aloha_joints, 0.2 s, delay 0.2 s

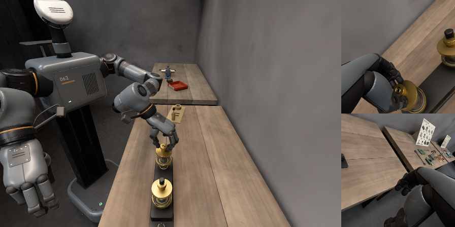R joints 85 104 -78 113 -103 68 -121, 531 -347 199, 0 0 -100, 90 -43 0, 62, tips 17 7 124, 27 86 125, 6 86 125, -13 40 67. L joints 71 27 -61 92 37 -100 89, 636 -15 145, 1 0 -100, -94 -35 -1, 26, tips 17 -25 123, 25 -68 124, 6 -67 124, -13 -40 66. Torso joints 635. Base. Camera 890 -379 564, -45 72 -52, 84 54 2
[1.235, 0.473, -1.068, 1.614, 0.649, -1.738, 1.559, 0.27, 0.017, -0.025, 0.123, 0.025, -0.068, 0.124, 0.006, -0.067, 0.124, -0.013, -0.040, 0.066, 1.478, 1.813, -1.354, 1.965, -1.801, 1.182, -2.117, 0.65, 0.017, 0.007, 0.124, 0.027, 0.086, 0.125, 0.006, 0.086, 0.125, -0.013, 0.040, 0.067, 0.635, 0.000, 0.000, 0.000]

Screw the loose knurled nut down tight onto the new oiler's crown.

[1.156, 0.652, -1.006, 1.744, 0.807, -1.340, 0.943, 0.04, 0.018, -0.043, 0.119, 0.024, -0.060, 0.122, 0.006, -0.058, 0.121, -0.013, -0.040, 0.061, 1.478, 1.813, -1.355, 1.963, -1.800, 1.180, -2.119, 0.65, 0.017, 0.007, 0.124, 0.027, 0.086, 0.125, 0.006, 0.086, 0.125, -0.013, 0.040, 0.066, 0.635, 0.000, 0.000, 0.001]
